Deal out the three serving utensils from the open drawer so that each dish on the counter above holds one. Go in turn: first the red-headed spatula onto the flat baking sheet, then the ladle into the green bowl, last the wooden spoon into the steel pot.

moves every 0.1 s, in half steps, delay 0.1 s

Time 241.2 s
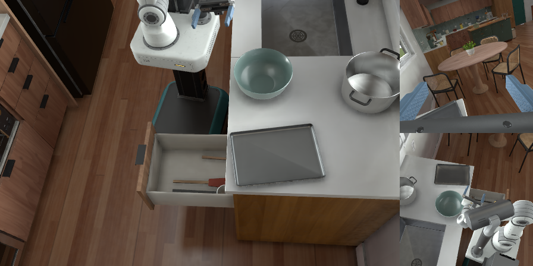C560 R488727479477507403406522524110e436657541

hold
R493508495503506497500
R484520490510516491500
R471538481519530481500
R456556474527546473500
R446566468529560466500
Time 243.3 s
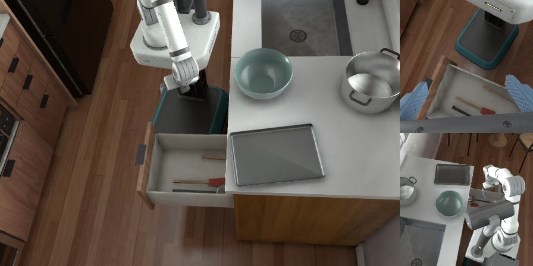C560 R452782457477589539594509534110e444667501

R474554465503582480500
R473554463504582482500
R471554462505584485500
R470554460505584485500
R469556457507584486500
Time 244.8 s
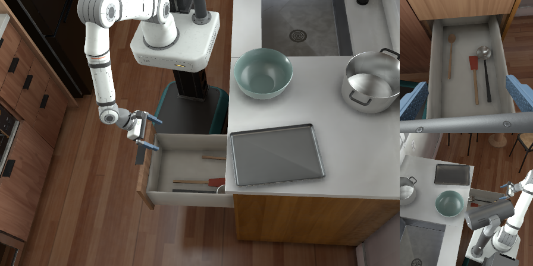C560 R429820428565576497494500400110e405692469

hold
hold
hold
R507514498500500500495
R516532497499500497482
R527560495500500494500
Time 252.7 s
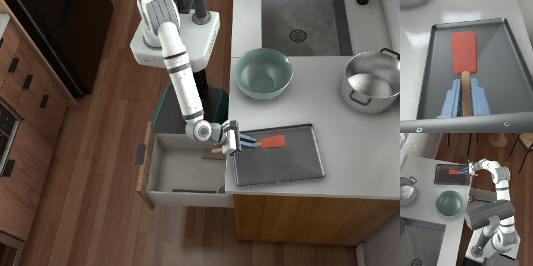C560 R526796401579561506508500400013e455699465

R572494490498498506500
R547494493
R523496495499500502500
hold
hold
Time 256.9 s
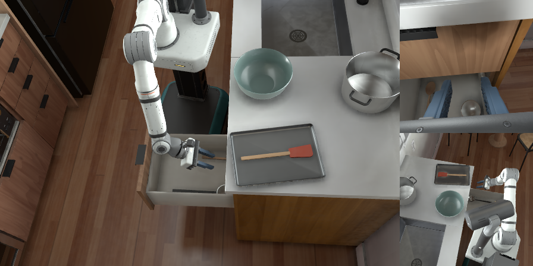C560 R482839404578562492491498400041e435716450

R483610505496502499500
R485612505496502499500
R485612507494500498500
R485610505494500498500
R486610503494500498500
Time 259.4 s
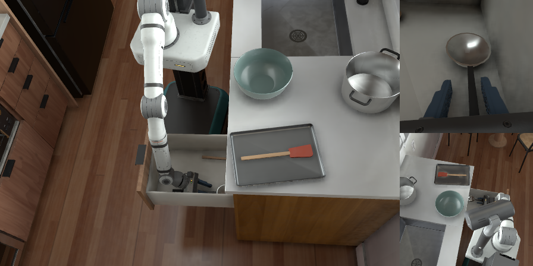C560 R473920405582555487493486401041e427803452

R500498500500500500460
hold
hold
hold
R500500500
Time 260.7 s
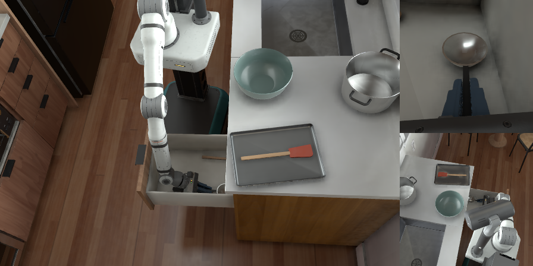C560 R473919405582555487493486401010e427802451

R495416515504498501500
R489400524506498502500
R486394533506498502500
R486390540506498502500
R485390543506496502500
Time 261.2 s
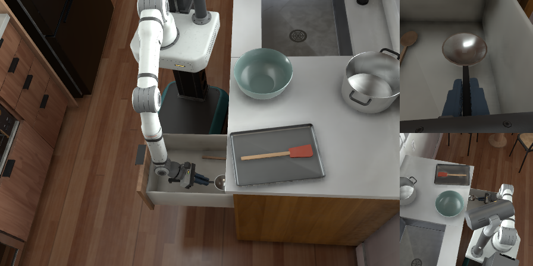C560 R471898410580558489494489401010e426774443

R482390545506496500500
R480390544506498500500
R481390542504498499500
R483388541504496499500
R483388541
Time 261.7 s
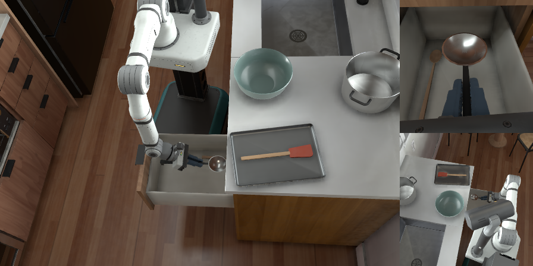C560 R467870421579560493496494400010e422743442

R483388541503498499500
R485388541503498499500
R488388540503496497500
R490388541
R493390542501498496500
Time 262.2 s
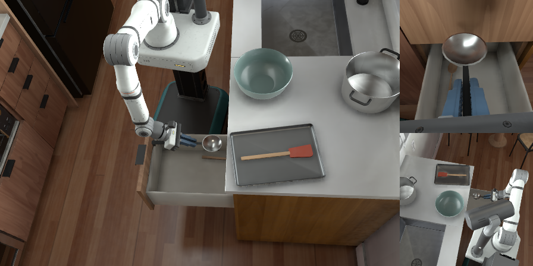C560 R463841431580560496498496400010e419714451

R501390545501498496500
R508390543501496496500
R517390542500496494500
R528390542499498491500
R538394541499498491500
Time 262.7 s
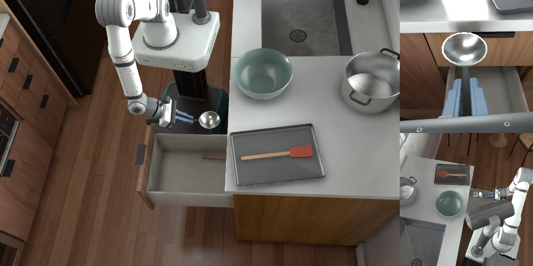C560 R464813442581558498500497400010e420689469

R549398541499498491500
R558404540499498491500
R566410541499498491500
R574418543
R579426545497498497500
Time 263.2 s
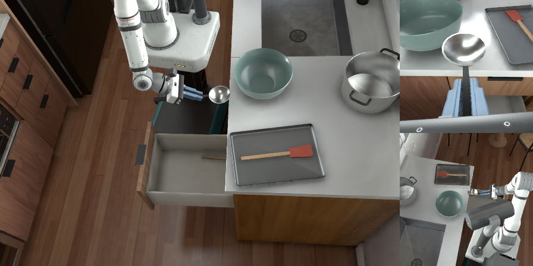C560 R477787453585553498501495400010e428671491

R586438550496496501500
R589452555496494505500
R591468560496494511500
R592480563495496515500
R589490561494496517500
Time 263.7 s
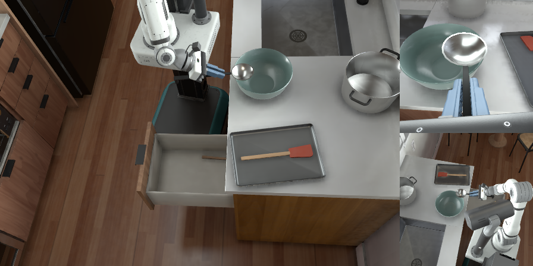C560 R500773466583556500505492400010e437661514

R581496559494496517500
R562500546495498513500
R542502530497498508500
R521502514499500504500
hold
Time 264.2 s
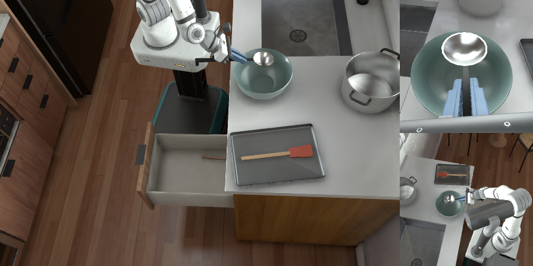C560 R518772479574567499508489401010e441659525

hold
hold
R504514499499500502500
R509530499500500506500
R517554500499500515500
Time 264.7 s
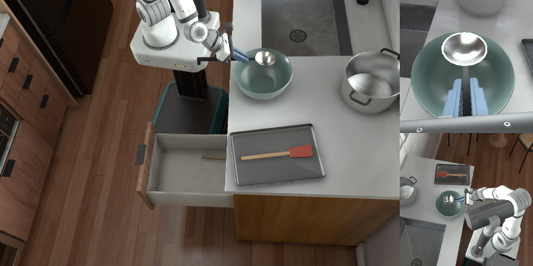C560 R519773479574568498508489401010e442659525

R523572500500502519500
R527580503499502521500
R525574502497502520500
R516556502498502516500
R508540501498502512500
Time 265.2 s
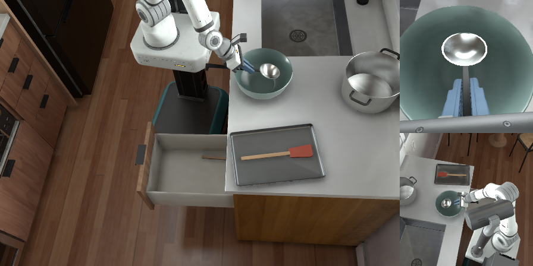C560 R525791479561579497509489401010e455665515

R504528499499502508500
R502522501499500508524
R500512500
hold
hold
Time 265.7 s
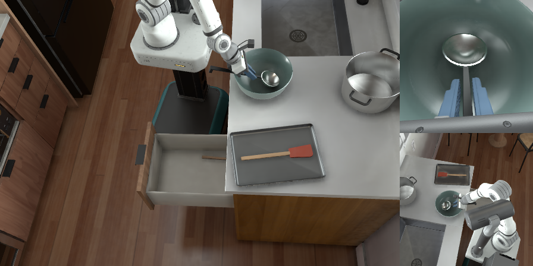C560 R526799480554584496509489401021e462668512

hold
hold
hold
hold
R497490501503502499503
R494478500505502498515
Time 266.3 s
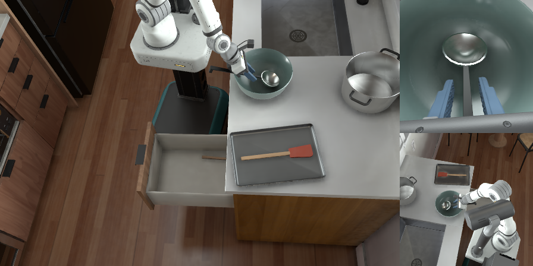C560 R526799480555584496509489401034e462668512

R485456495509500493500
R477436487514502490528
R463426468515502486500
R452428449515502482517
R440452430511502481500
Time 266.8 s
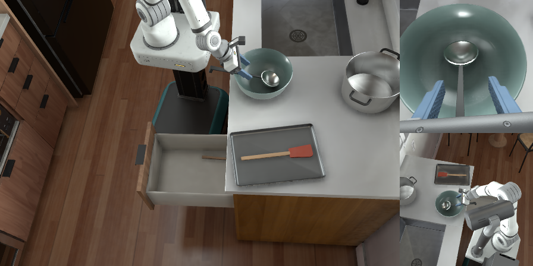C560 R520785475562579503506499400065e451663516

R435480421509504482500
R432518423506504483500
R434546430503504486500
R437570444501504490500
R442584454500506494500
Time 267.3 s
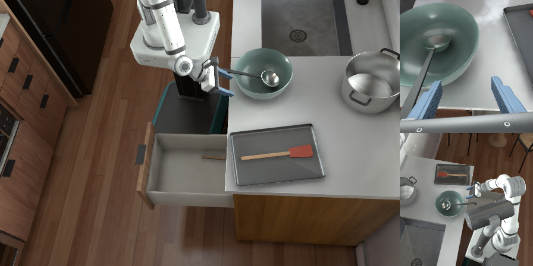C560 R503786457573568505504504400069e444666503

R451594464499506496500
R458600470499504496500
R466606477497504497500
R473608482
R478610486496502499500
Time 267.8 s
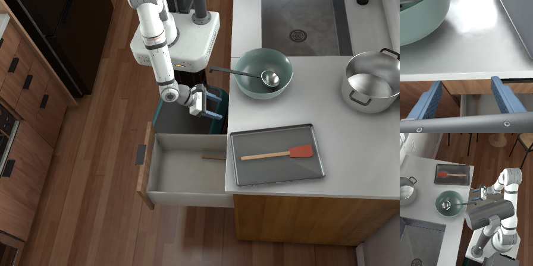C560 R491812449576564502500503400069e442682476

R482612485497502497500
R484612486
R486610485499502497500
R488610485499502497500
R488612485499502496500
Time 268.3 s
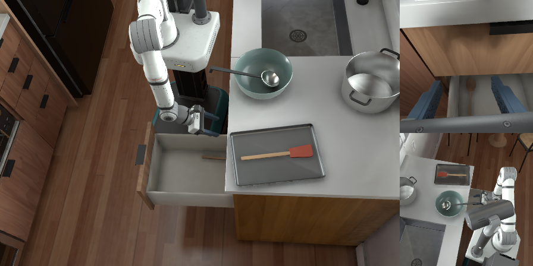C560 R487841445578562500499502400069e441708455

R490612486499500496500
R492610487499500496500
R495610490499500496500
R496612492499500496500
R497612497499500497500
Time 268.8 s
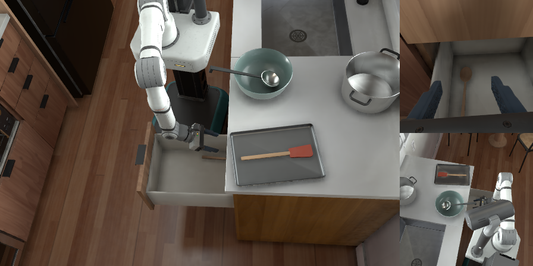C560 R485870442581559500499502400069e438739443

R498612499499500496500
R501612504498500495500
R501610509498500495500
R500606511499500496500
R500596511499502496500
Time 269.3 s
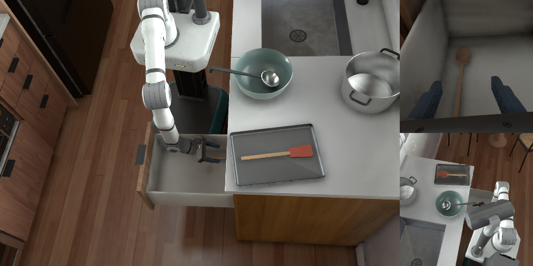C560 R485899443584555500500501400069e437771442

R501574509499502497500
R500550506
R501524503498500499500
hold
hold
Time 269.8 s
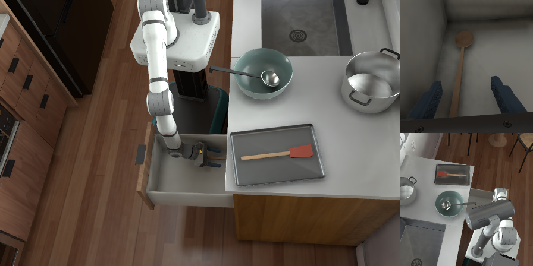C560 R486914444585553499500500400069e436789447

hold
R500510500
R500522500
R499532502
R500532500
R500530500
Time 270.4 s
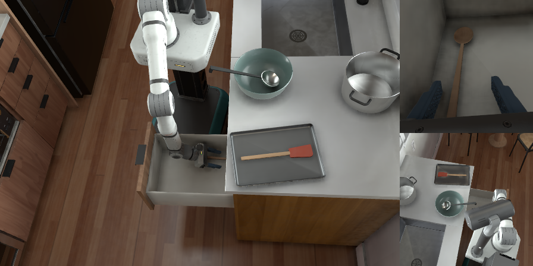C560 R486918444585553499500500400069e436793448

R500522500
R500512500
hold
R500500500
R499500502500500500460
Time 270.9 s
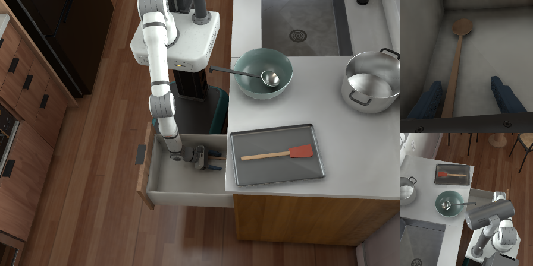C560 R486922444585553499499500400069e436798450

R500500500500500500460
R500500500500500500460
R500500500500500500460
R500500500500500500460
R500500500500500500460
R500500500500500500460
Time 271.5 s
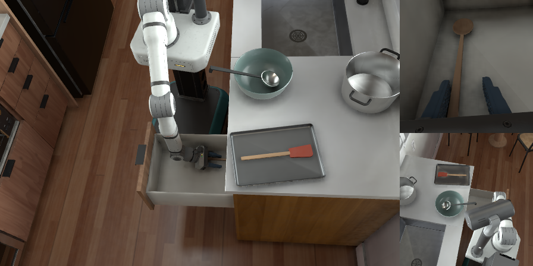C560 R486922444585553499499500400040e436798450

hold
hold
hold
hold
hold
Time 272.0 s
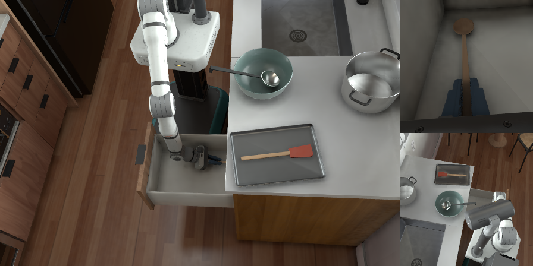C560 R486923444585553499499500400010e436798450

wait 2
R498484499502500501500
R494466498
R487440495504500501500
R474420495506502502500
R457400491504504501500
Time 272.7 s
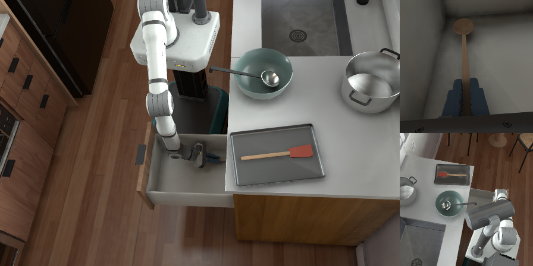C560 R484914444584554500499502400010e435791447

R441390487504504501500
R427386485503506499500
R421388484501508496500
R417390487502508494500
R417392487501510492500
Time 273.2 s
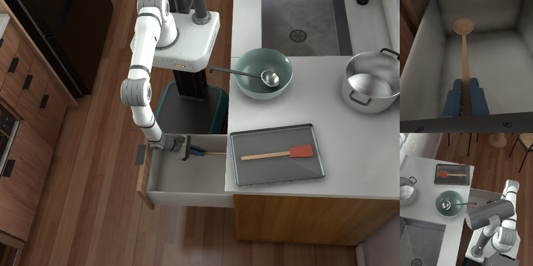C560 R466886440584554496493504400010e420764442

R419390488500512489500
R424384492498514487500
R437376499498516482500
R450372503497518480500
R471366509495518477500
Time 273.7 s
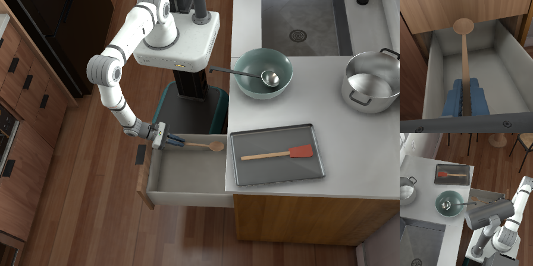C560 R447856439588544484480504402010e398739448

R493362513495518477500
R522366516495516479500
R545372516495514483500
R569384514496508492500
R587396512498504499500
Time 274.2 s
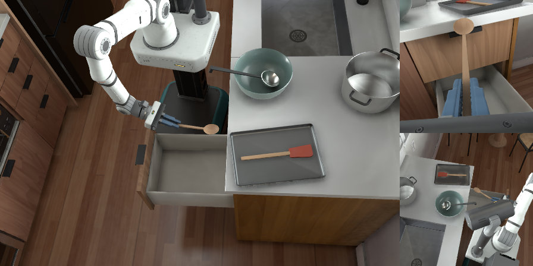C560 R451821442591529469467504406010e395714457

R601408508499500504500
R607418509500498506500
R614426509502496511500
R616432508502494513500
R620438509502494513500
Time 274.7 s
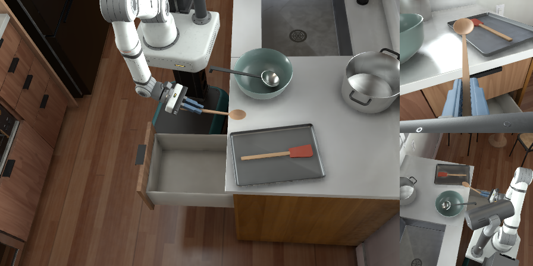C560 R478800444589535471468503405010e423688469

R619442511502494513500
R621446511502492511500
R622448514502492511500
R624452515502494511500
R626454517502494511500
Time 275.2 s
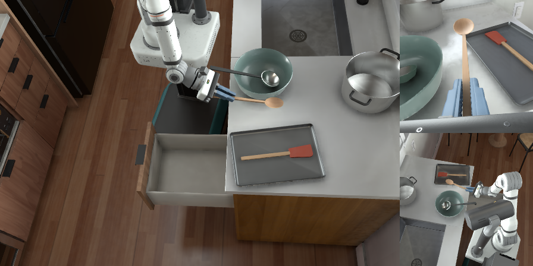C560 R509786447586546477473501404010e446673491

R627456518501492509500
R627460520502492507500
R629464520502492507500
R628466522501494509500
R630470523501494509500
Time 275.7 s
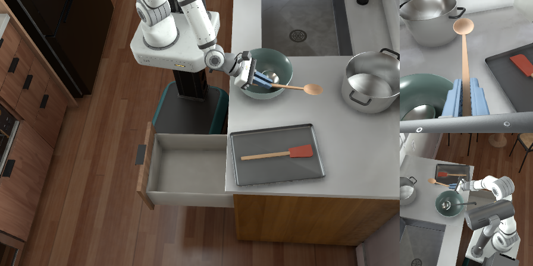C560 R543775452583554483479501402010e458669504

R629472525499492508500
R629476525499492508500
R625480524501492509500
R617482523502492507500
R606486519502492507500
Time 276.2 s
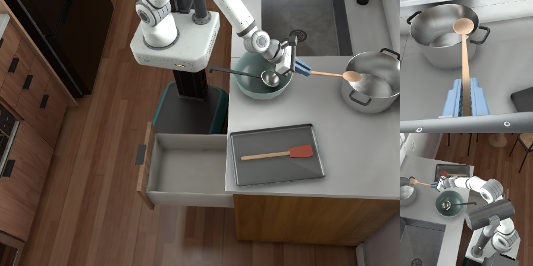C560 R576769458579561489486500401010e471673508

R596488517500494506500
R588490516500494506500
R585490518500496506500
R584488515500496506500
R579488516500496506500
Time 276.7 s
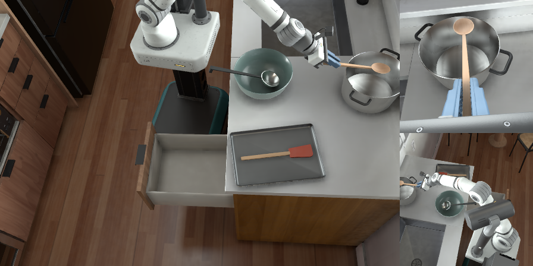C560 R601766463575566493491500400010e485681508

R573490515501496504500
R557492512501496503500
R540494508501498503500
R518496502
R506498502
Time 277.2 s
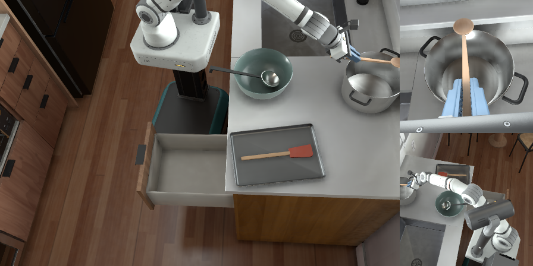C560 R616764465572569496494500400010e495690508

hold
hold
R494504500501500504500
R488510498501500509500
R482524496500500517500
R482538496500500523500
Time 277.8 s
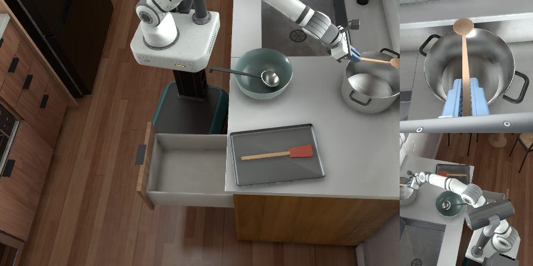C560 R615765465570571496494500400010e496691508

R495552496501500528500
R510564497502500530500
R521566495502500530500
R527560495500500523500
R522544497501500515500
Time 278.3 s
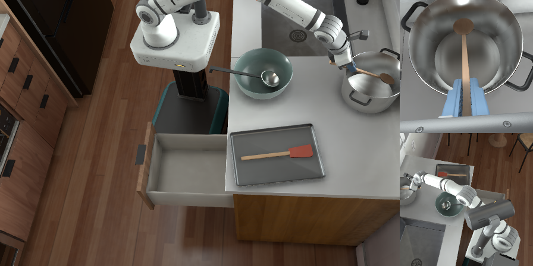C560 R615778464551586497494500400010e505703505

R515532499501500509500
R507524498500500506500
R503522499501500504524
hold
R500502500499500502500
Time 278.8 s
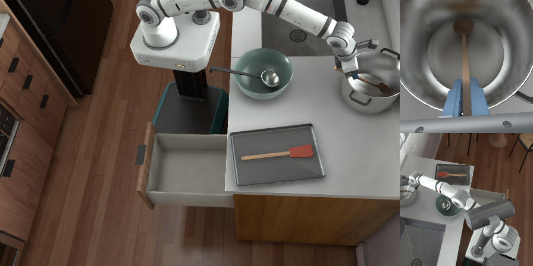C560 R619788464542591498494500400010e511715504

hold
R499502502500500500500
hold
hold
hold
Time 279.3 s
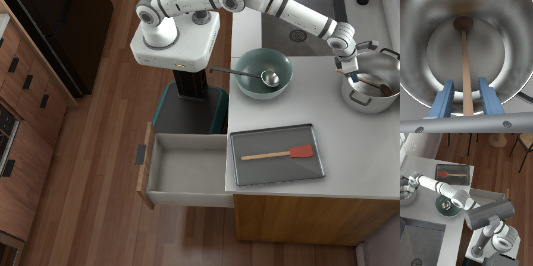C560 R618788464541591498494500400034e512716504

hold
R496482501
R489462500499500497500
R477436500499500491500
R463418502500500483515
R451412501499500472500
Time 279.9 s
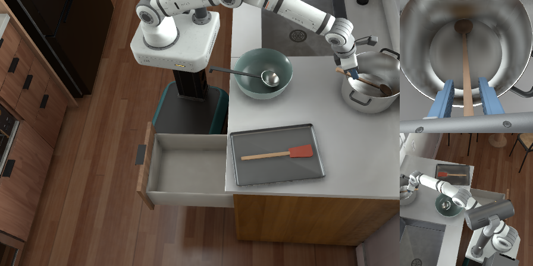C560 R616781464544590497494500400034e508709505

R444418503499500466531
R444434503499500468500
R453448502499500472531
R468468501499500478500
R481480500498500487500
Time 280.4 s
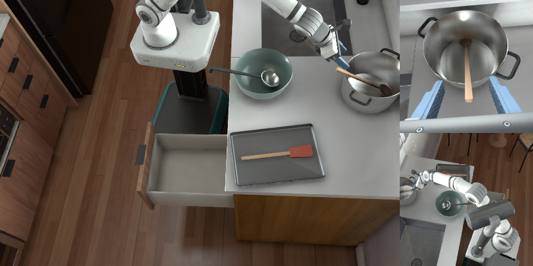C560 R603762465566575496494500400067e489684509

R491492501
R497498501501500498500
R500500500
hold
hold
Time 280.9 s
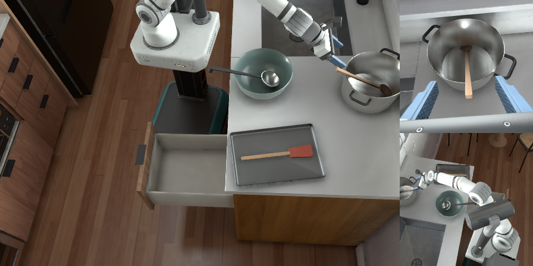C560 R601760465571570496494500400080e485681510

hold
hold
hold
hold
hold
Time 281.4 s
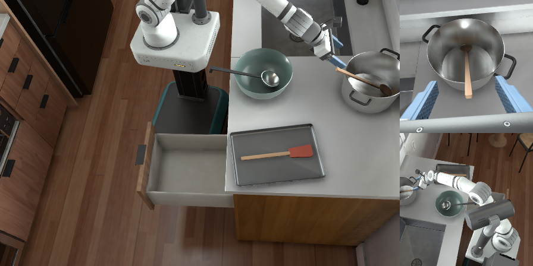C560 R601760465571571496494500400080e485681510

hold
hold
hold
hold
hold
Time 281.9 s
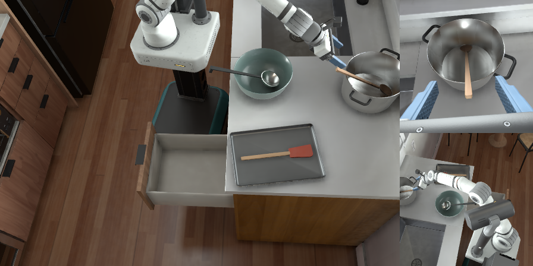C560 R601760465571571496494500400080e485681510

done
